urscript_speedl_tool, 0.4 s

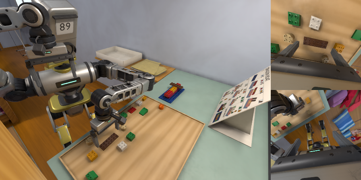R -288 244 436, 0 100 0, -83 0 -56, 110. L -119 506 386, 0 100 0, -63 0 -78, 110. Base. Camera 563, 1 56 83, 100 -1 0

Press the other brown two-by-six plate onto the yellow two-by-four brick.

speedl(in_tool([0.000, 0.000, 0.000, 0.00, 0.00, 0.00]), a=5) # right
rq_move(0) # right
speedl(in_tool([0.001, -0.002, 0.053, 0.00, 0.00, -0.02]), a=5) # left
rq_move(0) # left
set_base([0.000, 0.000, 0.000])
